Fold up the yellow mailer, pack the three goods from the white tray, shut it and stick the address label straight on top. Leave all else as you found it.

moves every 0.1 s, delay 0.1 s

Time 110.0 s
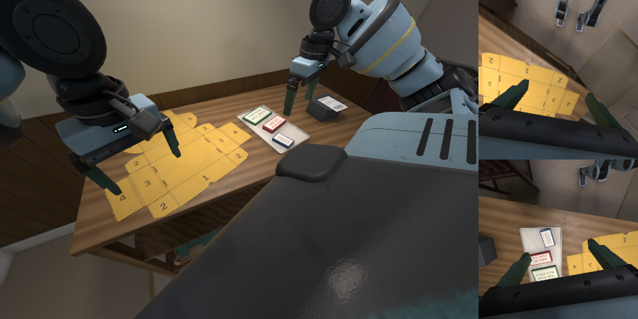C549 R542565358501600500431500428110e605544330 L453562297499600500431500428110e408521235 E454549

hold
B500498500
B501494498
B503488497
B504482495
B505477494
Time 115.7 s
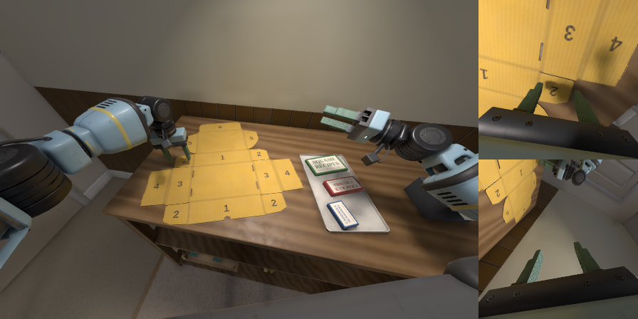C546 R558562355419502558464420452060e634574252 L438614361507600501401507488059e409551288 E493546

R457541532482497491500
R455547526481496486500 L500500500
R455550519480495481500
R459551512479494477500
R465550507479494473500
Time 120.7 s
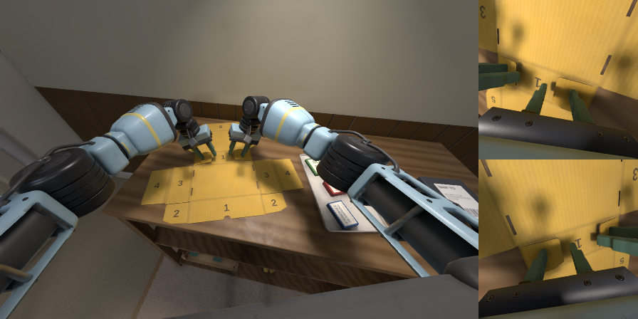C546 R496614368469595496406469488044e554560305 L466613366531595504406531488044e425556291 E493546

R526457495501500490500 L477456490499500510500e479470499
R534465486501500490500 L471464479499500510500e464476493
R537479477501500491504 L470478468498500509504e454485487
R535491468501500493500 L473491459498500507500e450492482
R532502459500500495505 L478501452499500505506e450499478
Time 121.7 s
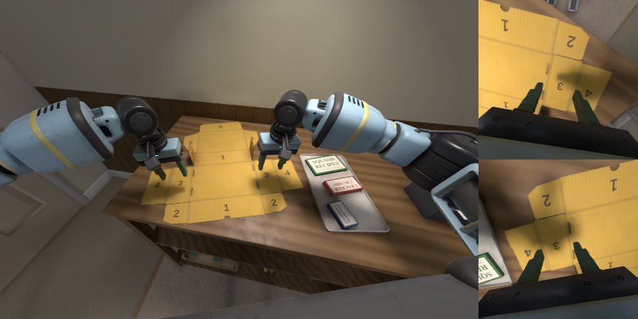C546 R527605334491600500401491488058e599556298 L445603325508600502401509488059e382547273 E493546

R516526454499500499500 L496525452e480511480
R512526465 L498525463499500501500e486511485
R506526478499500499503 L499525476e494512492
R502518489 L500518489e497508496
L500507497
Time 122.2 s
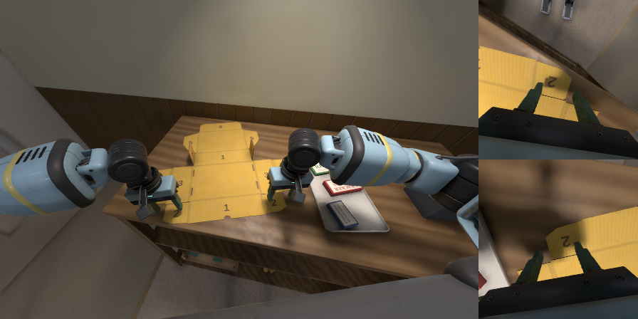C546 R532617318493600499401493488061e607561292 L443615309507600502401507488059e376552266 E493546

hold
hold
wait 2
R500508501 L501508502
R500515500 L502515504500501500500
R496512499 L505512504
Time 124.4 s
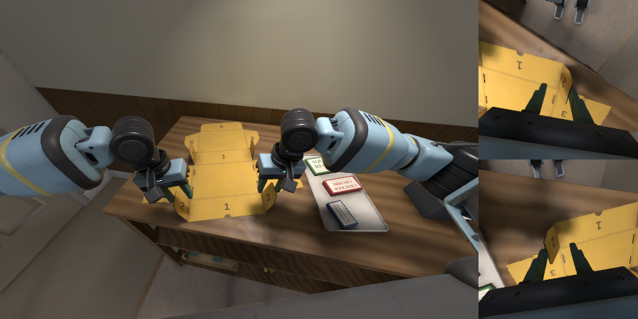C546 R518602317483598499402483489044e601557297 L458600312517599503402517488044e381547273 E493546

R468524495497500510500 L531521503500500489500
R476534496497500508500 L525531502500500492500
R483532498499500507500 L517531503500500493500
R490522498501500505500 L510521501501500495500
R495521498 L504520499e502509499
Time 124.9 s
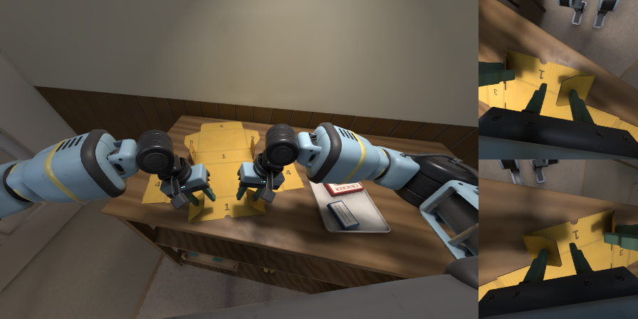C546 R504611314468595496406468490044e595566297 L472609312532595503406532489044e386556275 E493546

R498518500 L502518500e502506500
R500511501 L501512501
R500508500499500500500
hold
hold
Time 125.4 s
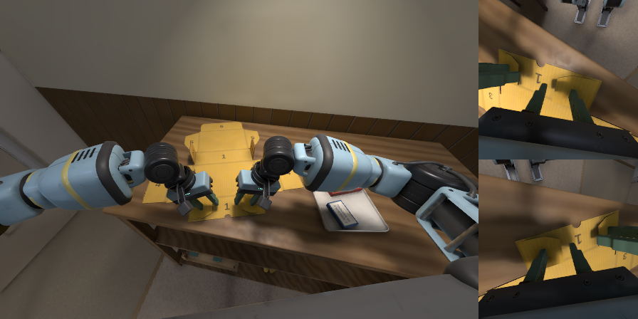C546 R502616315466594497407466489043e594570297 L474615313534594504406534490044e387559275 E493546

R502494501500500498500 L497491500499500502500
R506478502500500495500e498482507 L493475501499500505500
R516461506501500492500 L483461503499500509500
R527455510502500489500 L471457504499500511500
R536465519501500489500 L460467511499500511500
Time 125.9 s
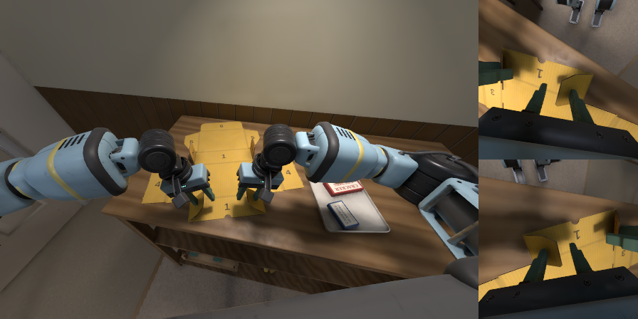C546 R506607315473596497404473489044e594562298 L470605313526597503404526489044e387552276 E493546

R542479530501500490507 L452481519499500509507e488481491
R544496536500500493500 L450497525499500507500e488490490
R543507538500500495507 L450507528499500505506e488498490
R542516536501500496500 L451517526500500504500
R542522534501500497504 L451522523500500503503
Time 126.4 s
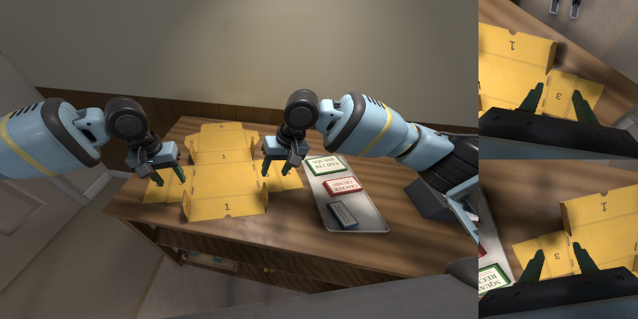C546 R528598331488599498401488488056e601554297 L445597324511599501401511489057e381544272 E493546

R542527532501500497500e511505492 L453527520500500502500
R539532528e509505493 L457531517500500502500
R526531519500500498500 L470531512
R516529510 L483529506
R505516504 L493516503500500501500
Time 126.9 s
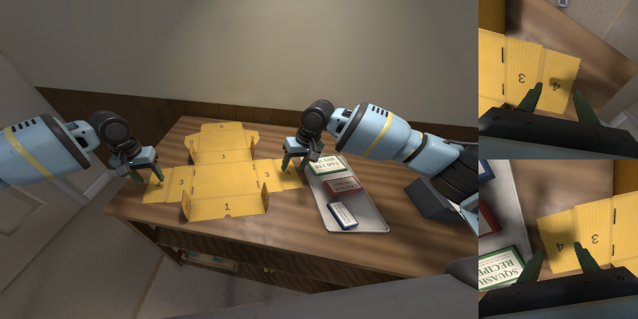C546 R549615347493600498401493488060e606559293 L421614334508600500401508489060e377552267 E493546

L498505501
R500500500 L501500500
R500500500
R500501501 L501502500
R500508502 L502508503
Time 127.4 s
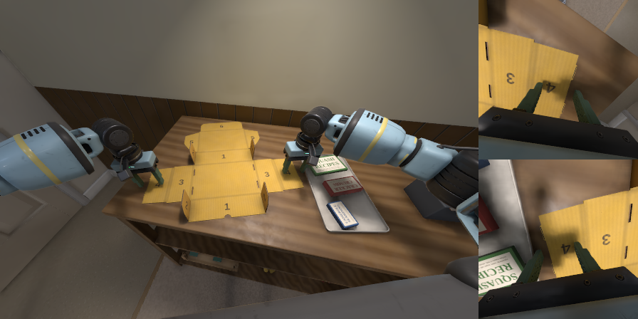C546 R550618347493600499401493488060e606559293 L420616334507600500401507489060e377552268 E493546

R499514502500501500500 L503514505
R495511501 L506511504
R490507500 L510508503
R488507500 L512507503
R488506500 L513507503500502497500
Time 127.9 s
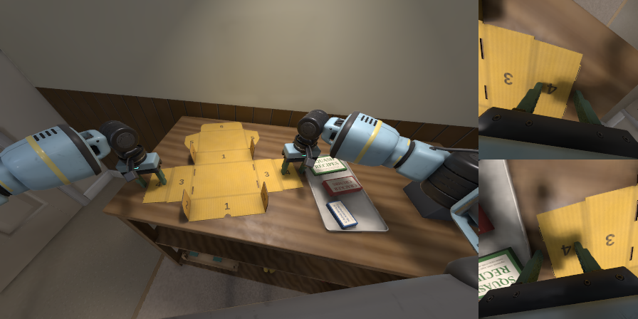C546 R550620349495600499401495490061e604561294 L420619336504600501401504488061e379554271 E493546

R492506500 L510506502
R494504500 L508504502
R494497500 L508498502
R495490500 L508491501
R493482499 L508482501e498490499
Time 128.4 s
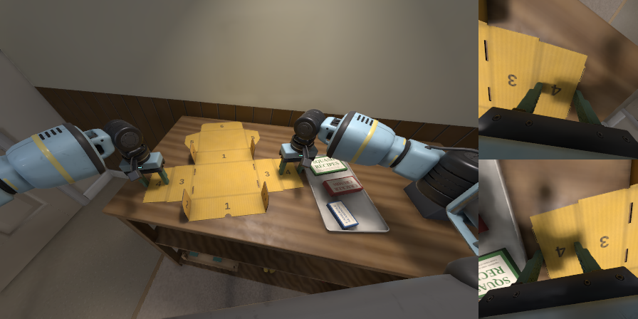C546 R548620348495600498401495490061e603561294 L423619336504600500401504488061e381554271 E493546

R490478498 L510478500
R486478498500499503500 L514478501501501497500
R483481498500499504500 L516480502501501496500
R480482497500499506500 L519482502500500495500
R479484497499499507500 L521485502500500494500
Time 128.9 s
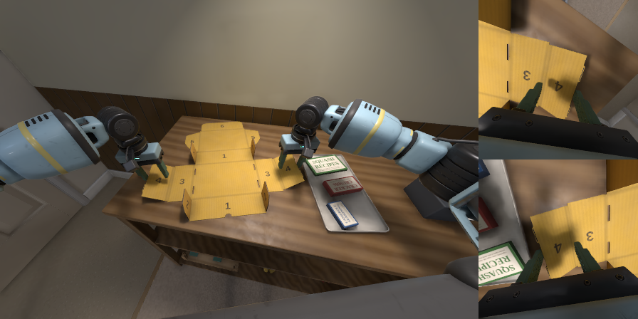C546 R545609348494600499401494490061e603557296 L426608337506600501401506489061e381549271 E493546

R479489497499499507500 L521489502501501493500
R481493497499500506500e497498502 L519493502501501493500
R487498498 L513498501
R493502499499500503500
hold
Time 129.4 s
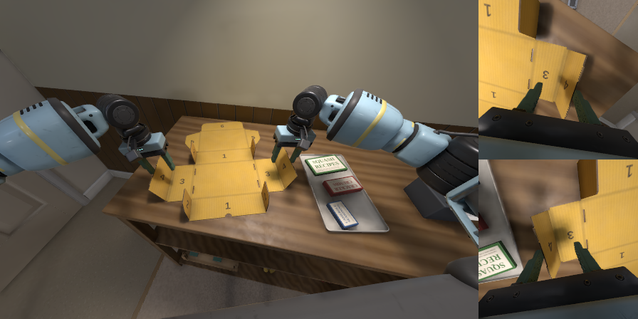C546 R537602347486599498402486490061e601555297 L434601338513599502402514489060e382547273 E493546

hold
hold
R513499502499500507493 L488499500500500492494
R530497504498500514487 L474497499501500486488
R538509505497500520500 L466508498502500480500e472514469
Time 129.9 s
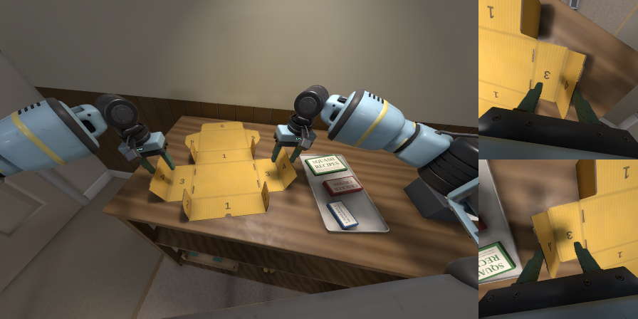C546 R539602347482598498402482490059e603555296 L432601337518598502402518489054e381548271 E493546

R534524503497499523496 L467523496503500476496e475520469
R521531502497500524500 L478531498503500476500
R506527502498500523497 L492527500503500477496
R490518500498500519500 L509517501502500481500
R478508497498500514485 L522508502501500486486
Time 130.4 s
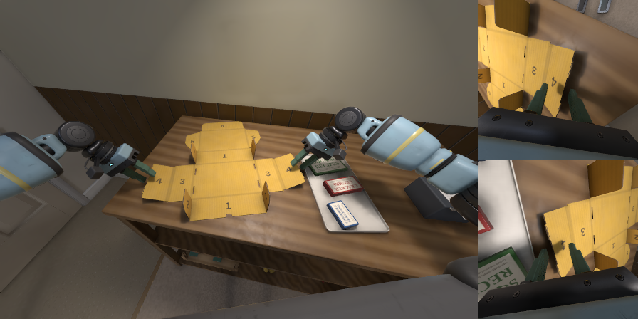C546 R552612349444583494418444491041e616565283 L419611336556583506418556492040e370559258 E493546

R475505496499500508500e494507502 L526505503501500492500
R478504497500500503488 L522504502500500498488
R484500498500500499500 L515500501500500502500
R491497499500500496486 L510498501500500503486
R496497500 L504497500
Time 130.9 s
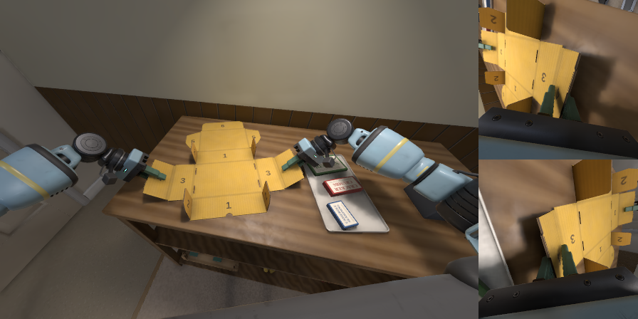C546 R542615348434575493426434492015e613570284 L430614337565575507425566492015e373564260 E493546

hold
hold
R499500499501500497500 L501500500499500504500
R496498499503500481500 L504499500497501520500
R495495500504499467500 L506496500496501533500
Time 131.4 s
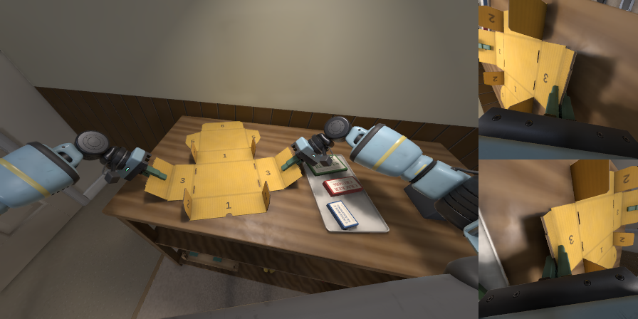C546 R541615347437578493423437493002e613569285 L431613338562578507423563492002e373563260 E493546

R496494501504499475500 L505496501497501524500e514477521
L502500501499501508500
hold
hold
hold
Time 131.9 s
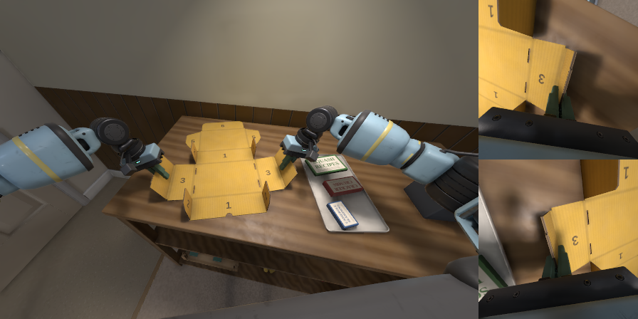C546 R539613347466594496407465491002e607562291 L432612338534594504407535490002e377555267 E493546

hold
R499500500
hold
R498500500
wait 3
R494495499503499483500 L505495499497500517500
R489487498504499468500 L509488499496500533500
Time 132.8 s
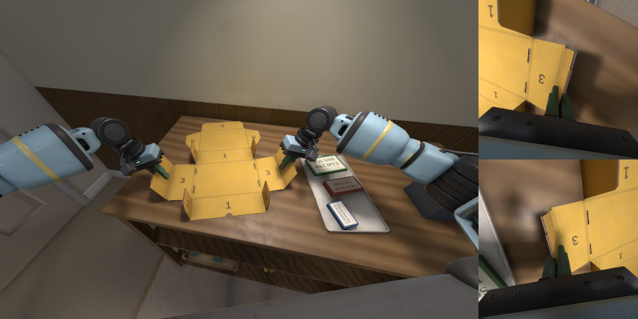C546 R539613347466594496407466491002e607562291 L432612338534594504407534490002e377555268 E493546

R483475499504499472500e460473526 L514476500496501529500
R478472498503499485500e468476518 L519472501498501515500
R471471496502499492500 L527471501499501507500
R465476494502499496500 L533476501499501504500
R461485494501499498500 L538485502499500502500e528489515
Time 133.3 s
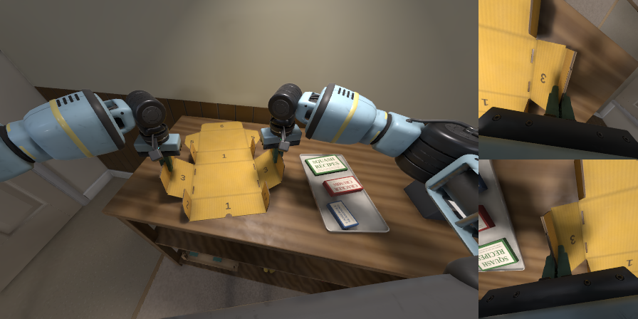C546 R530600346508600500401508489002e588550303 L440599338492600500401492488002e393542281 E493546

R464493495501499501500 L535493502500500499500
R490502498500499510500 L509502498501500489500
R518507501499499519500 L481509495502500480500
R531514503498499524500 L467515493502500475500
R530520502497499526500 L468518493502500474500
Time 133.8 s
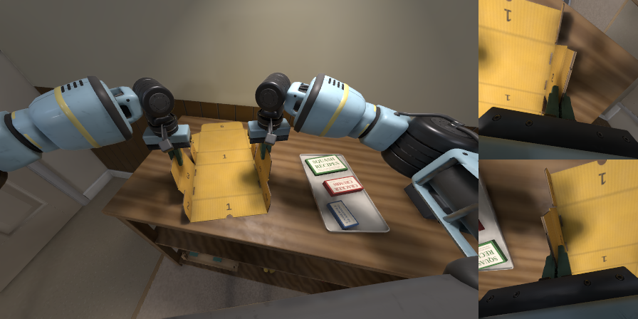C546 R522595344497600499401497489002e587550304 L447594338503600501401503488002e393541281 E493546

R525523502497499527500 L474519495502500473500
R518522502497500526500e537523474 L480517498502500474500e471523468
R509515501498500517500 L489512499501500484500
hold
hold
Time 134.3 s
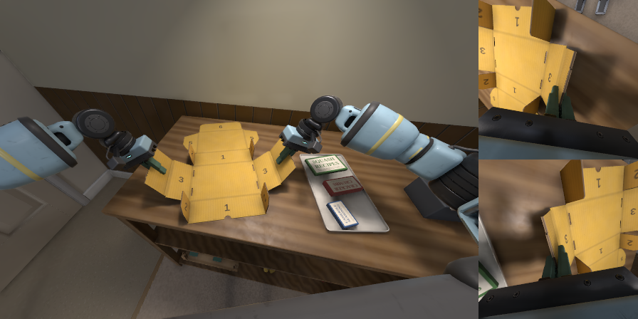C546 R534603346456589495411455490002e608561291 L434602335544590506411544489002e374553264 E493546

R498503500
R498503500500499501540 L501501500500501499540
R498503500500499501540 L501501500500501499540
R498503500500500500540 L501501501499500499540
R500501500500500500528
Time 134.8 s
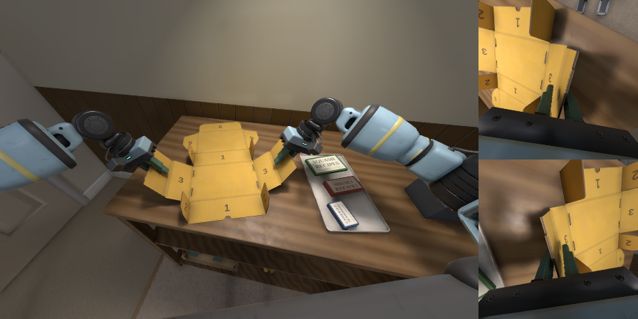C546 R534604345455589494412454490025e608561291 L434603335545589506411545490028e374553263 E493546

L500500500500500500500
hold
R501499500 L499500500
R502496501 L498497500
R504492501 L496491499
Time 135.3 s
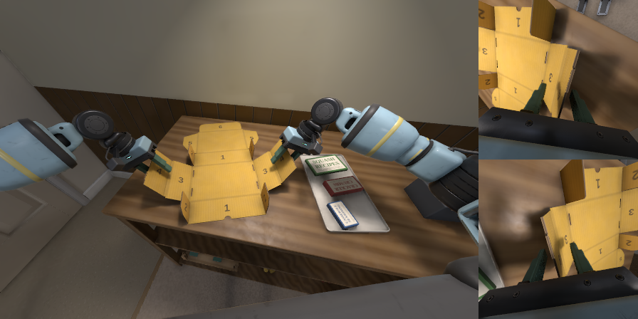C546 R534604345455589494412454490046e608561291 L434603335545589505412545490046e374554264 E493546

R510482501 L491481499
R515472501 L485472499
R518466502 L482466498
R516467505500500499500 L484467495500500501500
R510476517501500496500 L490476483503499504500
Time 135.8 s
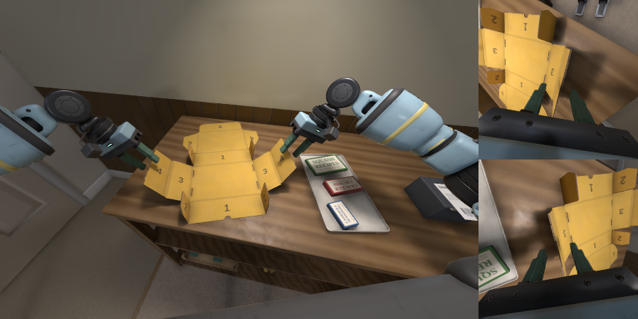C546 R541590346455589494412454489046e611557290 L428589334545589506412545490046e371549262 E493546

R501486530502500492500 L499486470506498508497e482487475
R492492538503501489500 L507493462508498511500
R486496541504501488489 L514496460510498513492
R477505534504501488500 L523505464510498513500
R469512527504501488487 L531511470509498513490
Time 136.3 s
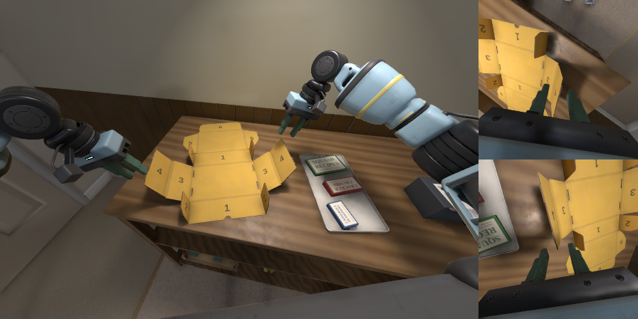C546 R536585365472596499405472488035e591548302 L432584315525594523404527491035e363543250 E493546

R464516522504500488500e450490515 L536516474509498512500
R463517519504500488492e447492512 L536517477509497512493
R462518517504501488500 L537517477509497512500e526500537
R463518515504501489500 L535516480509498511500e533500540
R470516510503500491500 L529515486507498509500
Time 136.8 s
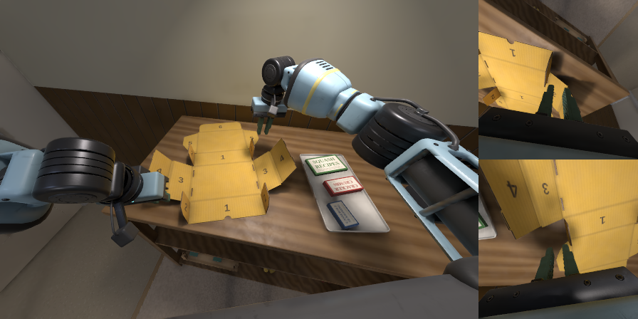C546 R519593374491600504401492488018e568545307 L450592303503592538401508490018e371543261 E493546

R478512505503500494500 L521512494505498507500
R489508501502500497500 L512507498
R497503500
L500500500500500500500
hold
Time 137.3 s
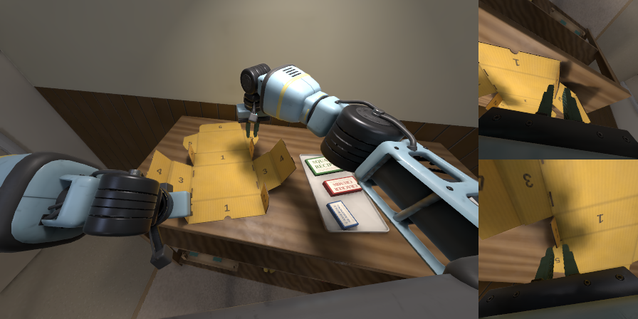C546 R511598377499600507401500488018e551545307 L457596301495589544401500488018e383545274 E493546

R500502500 L500502501
R500511501 L500510505
R500521502 L500519509
R500525502 L500523511
R500522502 L501521511
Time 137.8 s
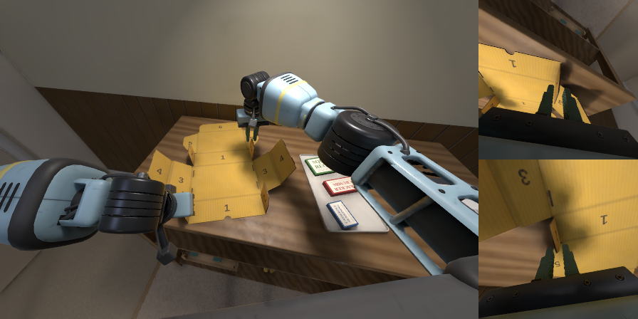C546 R511604377499600507401500488018e550548307 L457602304494590544401500488018e383548274 E493546

R500514501 L501513506
hold
R500500500
R500500500500500500482 L499500500501500500482
hold
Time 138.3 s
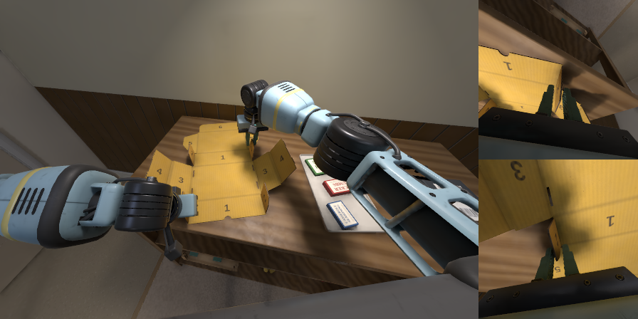C546 R511609377499600507401500488018e549551306 L458607306495589545401500488018e384552274 E493546

L500500500
hold
hold
hold
R500498499505499500504 L499498502495499500504
R500496497510498501500 L499496504490499499500e501491502
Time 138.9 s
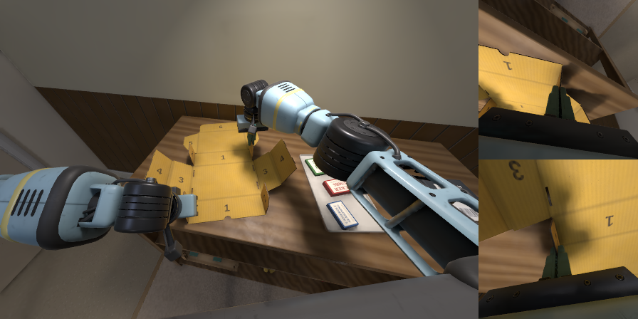C546 R511609377499600508401499488002e552551307 L458607306495589544401500488002e384551274 E493546

R501494496512498502500 L500495505488499499500e502490503
R500494494514498502500e541499500 L500495507485499499500e505493503
R499493492517498502500 L499495508482498498500e505494504
R499493490519497503500 L499495509481498497500
R500494488522497504500 L499495511478498497500
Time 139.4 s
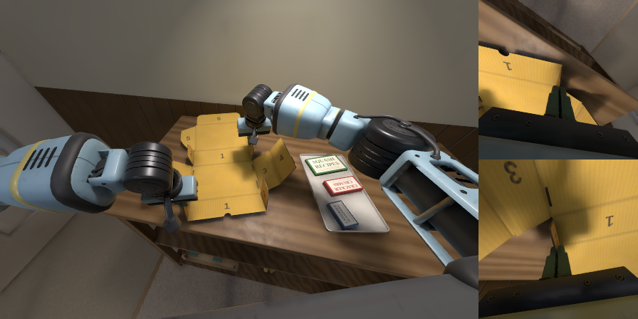C546 R511606375496595531401500487002e570551307 L457604309497598520401500486002e385548275 E493546

R500494485525497504500 L499496514475498497500
R499495484526496505500 L499498516473497496500
R498497483526495505500 L498500516474497496500
R498499482524496504500 L498504516477497496500
R498501482520496504500 L498506516481497496500
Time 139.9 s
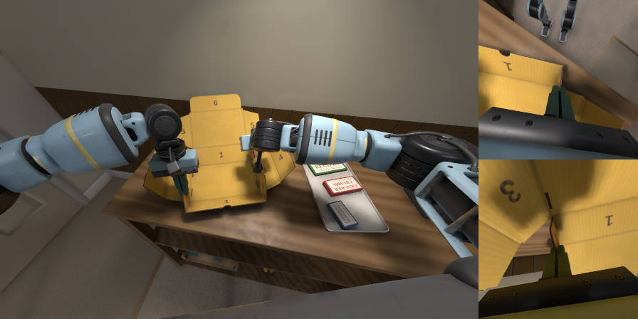C546 R511603368489569572401500485002e589557302 L457602316504596472401500484002e395549282 E493546

R497502487511496503500e510509494 L499507510490498498500
R496502493503496501500 L500507505
hold
L500506502
R496502496497497499508 L500506503503498501508
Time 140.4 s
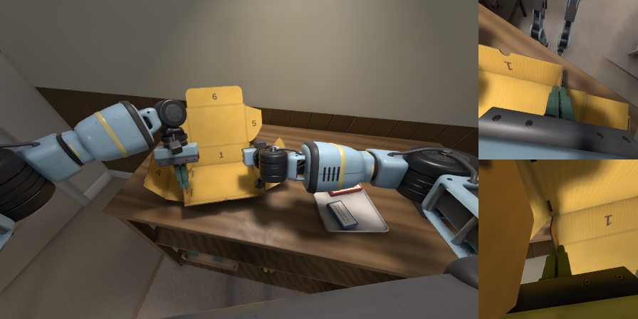C546 R512603364486551585401500484002e593562299 L456602320508588454401500483002e403552286 E493546

R498504493493498499500 L500507506507499501500
R501507489489500498500 L500507511512501502500
R502510484483500497500 L499510517518501503500
R501512480478499496500 L498512521523500504500
R500514479475499495500 L498515522525499504500e485495493
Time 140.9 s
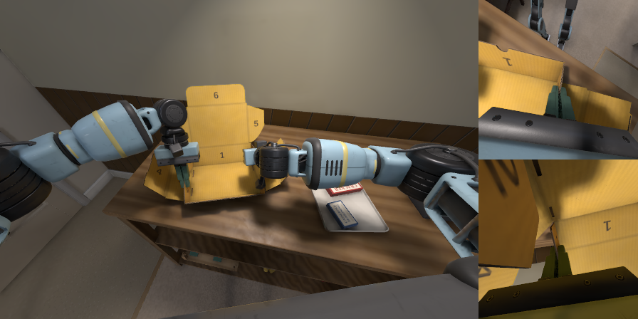C546 R513604360488562578401499486003e593560300 L456603323505593465401500486003e401551285 E493546

R500515481477499495500 L498514519523499503500e485495493
R500511487484498497500 L499510512515499502500e492500496
L501506506507499501500e497503498
Le499501499
hold
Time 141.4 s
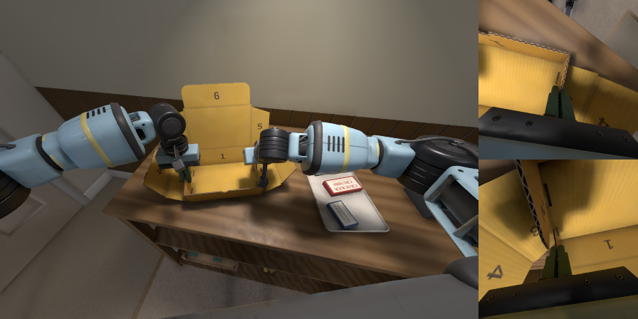C546 R514608353492582557401500486003e592557301 L455607330501600493401500486003e397549283 E493546

R498503498499499500505 L501503501501499500505
R499506496501500500500 L501505503497500500500
R500510494504500501500 L501508506493501499500
R500513491505500501500 L500512509491501499500
R500515490506501501500e503510497 L500514510491500499500
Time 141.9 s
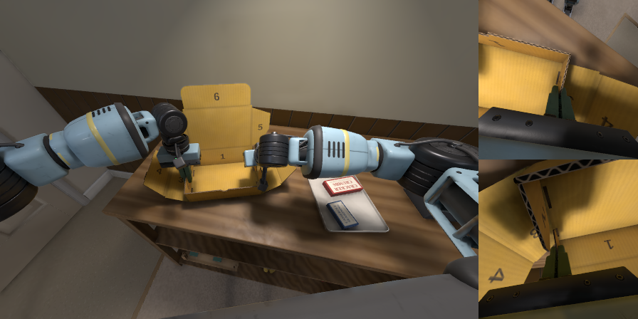C546 R514609352492579561401500487002e593558300 L455608331502599487401500487002e399550284 E493546

R500512494508500501500e501507498 L500512508495500499500
R499508497510499501500
R498508498508499501500 L500507502501499501500
hold
hold
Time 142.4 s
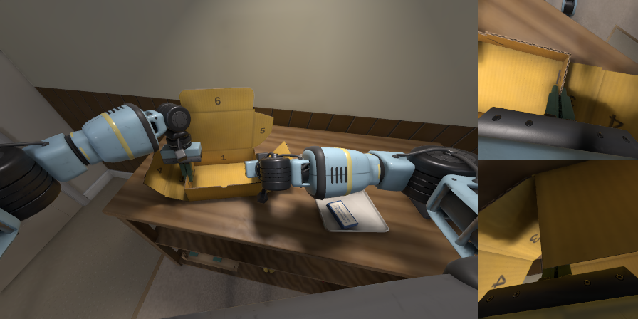C546 R515610351491567574401500488003e594562299 L454610334502597476401500489002e405552287 E493546

L501506502502499500530
hold
R498509498 L500505501
hold
L500498501
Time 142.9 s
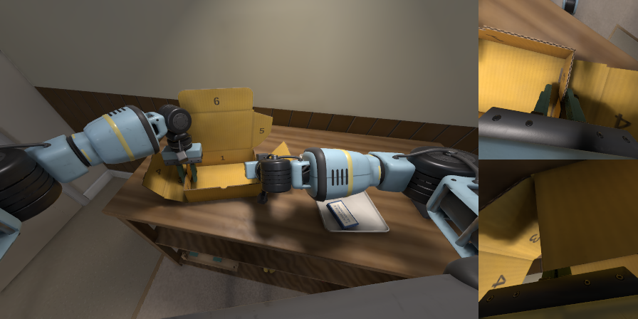C546 R515610350491566574401500488002e595562299 L455611334503597477401500488032e405552286 E493546

L500490501500500500500
L499479500
L493467501506500500500
L486462503513500499500e472477488
L478464504519500498500
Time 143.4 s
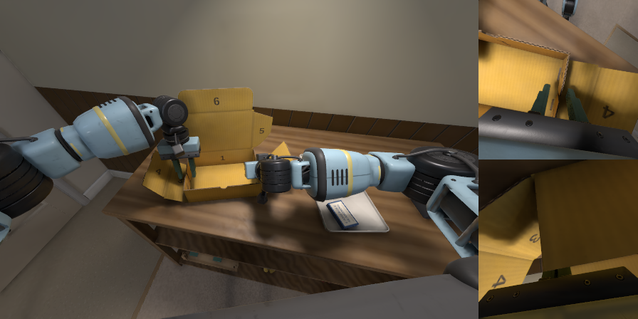C546 R514610350490566574401500488002e594562299 L453600334503599484401501488032e398545284 E493546

L474472505523499497500
L473475506525499497500
L472475506525499496500
L466479508521499494500
L459485510517498492500
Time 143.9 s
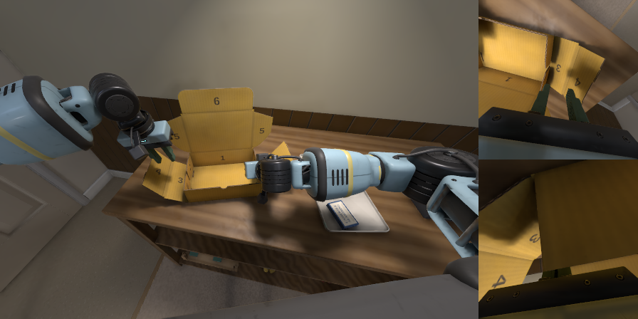C546 R514610350490566574401500488002e594562299 L438584337509596528401512490032e375542266 E493546

L457495513510499491500e474505468
L458504514504500490500e481506474
L465518516502499488500
L475530516502499487500
L488538515503499487500
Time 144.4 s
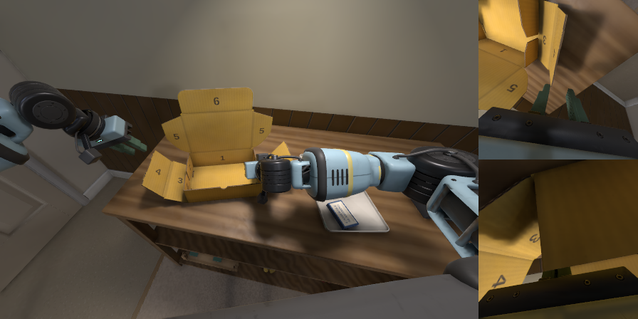C546 R515610350490566574401500487002e595562299 L418585343524588541405530491032e366545254 E493546

L499539513503499488503
L513524508502499491500
L524508505502499494500
L530500503501500495500e505501507
L531500503501500493507
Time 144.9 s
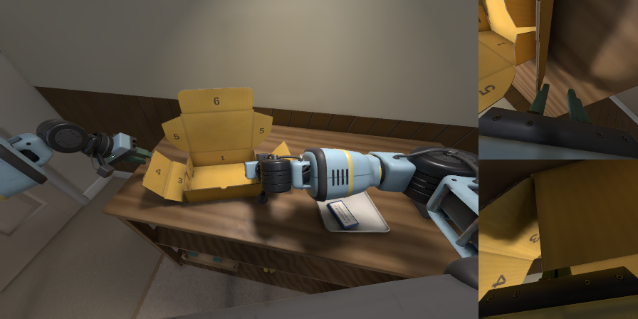C546 R515610350490566574401500488002e595562299 L422599349541579545413549491035e367555254 E493546

L535500503501501488500
L535499504501500483505
L535502504501500482500
L532506504501500486500
L532507504501500492500
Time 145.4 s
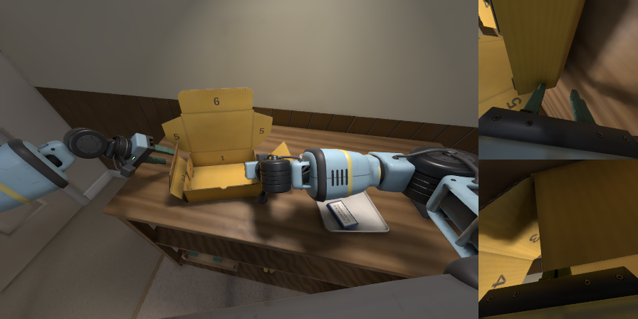C546 R515610350491566574401500488002e595562299 L438599350558567547427568493048e370560257 E493546

L530507503500500498497e510502513
L527507502499501504500
L523508502498501510504
L517509501497501520500
L513508501497501529508
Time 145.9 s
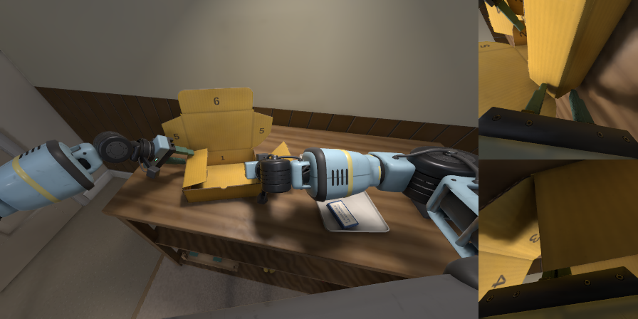C546 R515610350491566574401500488002e595562299 L454601352557568547426567493049e377559266 E493546

L509508501497500532500
L505508502497500530500
L504506501498500518500e520484518
L502503501499500507497e508491507
hold
